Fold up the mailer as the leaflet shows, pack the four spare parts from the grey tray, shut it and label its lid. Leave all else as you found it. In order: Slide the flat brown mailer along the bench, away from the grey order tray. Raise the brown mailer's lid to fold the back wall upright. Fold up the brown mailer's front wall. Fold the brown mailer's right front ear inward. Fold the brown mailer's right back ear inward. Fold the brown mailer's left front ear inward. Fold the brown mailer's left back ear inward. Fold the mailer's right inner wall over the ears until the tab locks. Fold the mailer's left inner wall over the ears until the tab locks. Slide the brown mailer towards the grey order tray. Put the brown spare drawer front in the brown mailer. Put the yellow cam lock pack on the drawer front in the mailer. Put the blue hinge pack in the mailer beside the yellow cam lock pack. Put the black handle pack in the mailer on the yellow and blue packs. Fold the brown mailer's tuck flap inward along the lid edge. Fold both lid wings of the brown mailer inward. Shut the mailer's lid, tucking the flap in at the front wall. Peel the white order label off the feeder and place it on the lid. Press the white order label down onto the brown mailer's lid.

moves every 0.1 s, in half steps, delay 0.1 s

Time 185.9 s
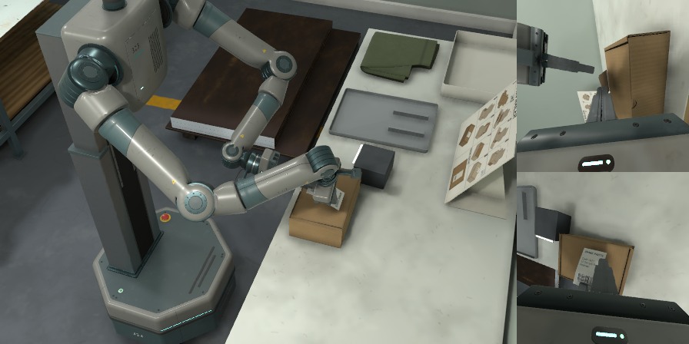C545 R542842560518593533470537412000e447794521 L526844572592522468479597508000e500796664

R533532571498502500500 L489536506
R516518538 L487528505e491512496
R504520511 L491514502
R500532502
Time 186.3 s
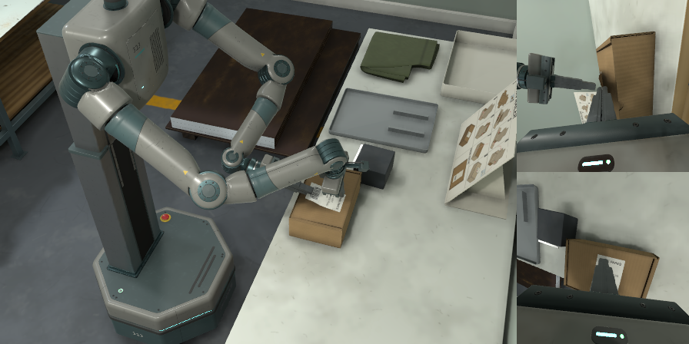C545 R547847568518593532470536412000e451795529 L525849573592522467479597507000e498799663

R498540500
R498536502
R498522502500500498500
hold
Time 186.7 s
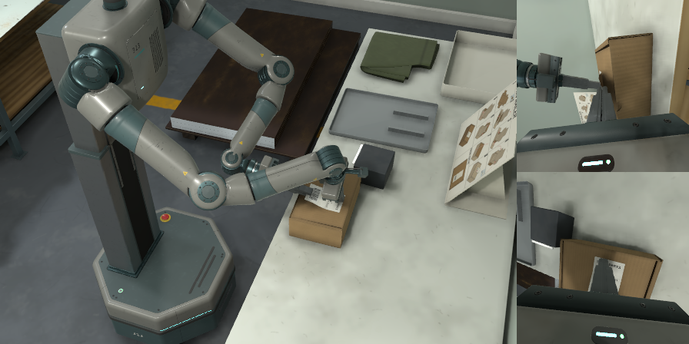C545 R547853568518593532470537412000e451797530 L525849573592523467479597508000e498799663

hold
hold
L498498502500500500510
L498498502500500500508
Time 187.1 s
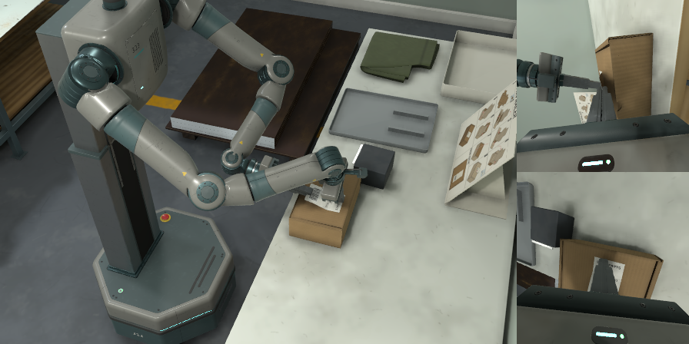C545 R547853568519593533470537412000e450797530 L525849573592523467479597508005e498799663

hold
hold
L482496506
L451490518
